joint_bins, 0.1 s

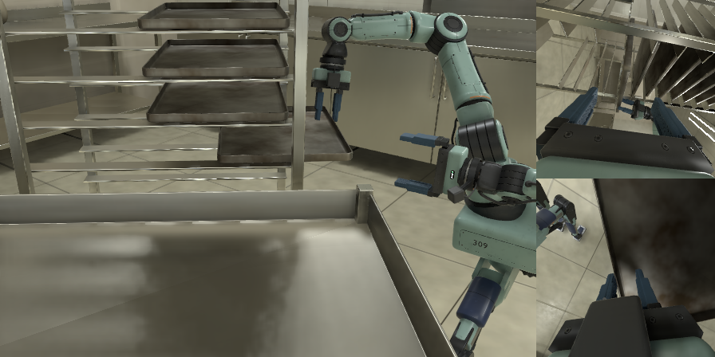R joints -19 -45 -53 97 -34 80 -83, 32 -550 903, 23 6 -97, 64 -76 11, 36. L joints 11 56 66 131 -24 -28 -144, 188 -258 892, 10 -100 1, -2 1 100, 94. Torso joints 156. Camera 1202 145 1297, -73 -56 -39, -61 80 0

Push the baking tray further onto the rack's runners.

139 129 143 144 121 113 142 97 128 128 128 128 128 128 128 255 128
